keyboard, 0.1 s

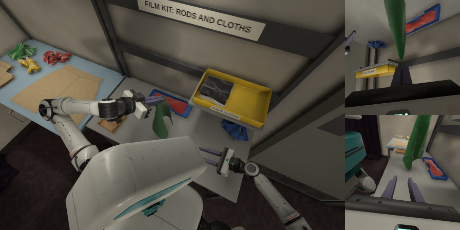R 141 838 238, -80 42 43, 47 0 88, 39. L -61 595 421, 63 56 55, -66 0 75, 2. Base. Camera 973, -1 87 49, 100 1 0

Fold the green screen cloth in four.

L> x2
